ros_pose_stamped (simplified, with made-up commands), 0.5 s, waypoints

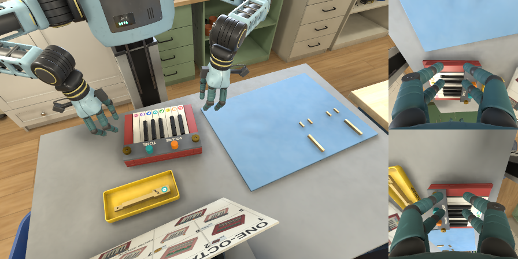R 422 -216 132, 7 20 -98, -96 28 -1, 34, tips 19 -25 131, 19 25 131, -19 25 131, -19 -25 131. L 490 92 140, -5 -20 -98, 96 -27 0, 34, tips 18 25 131, 19 -25 131, -19 -25 131, -19 25 131. Base. Camera 922 -153 630, -57 24 -79, 45 89 -5
right_pose: {position: {x: 0.4218, y: -0.2164, z: 0.1319}, orientation: {x: -0.597, y: 0.795, z: 0.060, w: 0.089}}
right_gripper: {position: 0.0342}
right_thumb: {thumb_x: 0.0189, thumb_y: -0.0251, thumb_z: 0.1308}
right_index: {index_x: 0.0186, index_y: 0.0253, index_z: 0.1309}
right_middle: {middle_x: -0.0186, middle_y: 0.0249, middle_z: 0.1307}
right_ring: {ring_x: -0.0186, ring_y: -0.0247, ring_z: 0.1311}
left_pose: {position: {x: 0.4901, y: 0.0919, z: 0.1398}, orientation: {x: 0.793, y: 0.600, z: -0.083, w: 0.065}}
left_gripper: {position: 0.0343}
left_thumb: {thumb_x: 0.0181, thumb_y: 0.0254, thumb_z: 0.1312}
left_index: {index_x: 0.0186, index_y: -0.0252, index_z: 0.1312}
left_middle: {middle_x: -0.0186, middle_y: -0.0248, middle_z: 0.1311}
left_ring: {ring_x: -0.0186, ring_y: 0.0248, ring_z: 0.1309}
base: {forward: 0.0000, left: 0.0000, turn_left: 0.000}

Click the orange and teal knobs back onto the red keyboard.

right_pose: {position: {x: 0.3972, y: -0.2407, z: 0.1381}, orientation: {x: -0.598, y: 0.795, z: 0.062, w: 0.081}}
right_gripper: {position: 0.0344}
right_thumb: {thumb_x: 0.0189, thumb_y: -0.0247, thumb_z: 0.1315}
right_index: {index_x: 0.0186, index_y: 0.0257, index_z: 0.1311}
right_middle: {middle_x: -0.0186, middle_y: 0.0244, middle_z: 0.1307}
left_pose: {position: {x: 0.4907, y: 0.0922, z: 0.1393}, orientation: {x: 0.793, y: 0.600, z: -0.083, w: 0.065}}
left_gripper: {position: 0.0346}
left_index: {index_x: 0.0186, index_y: -0.0253, index_z: 0.1312}
left_middle: {middle_x: -0.0186, middle_y: -0.0245, middle_z: 0.1304}
left_ring: {ring_x: -0.0186, ring_y: 0.0244, ring_z: 0.1314}
base: {forward: 0.0000, left: 0.0001, turn_left: 0.000}
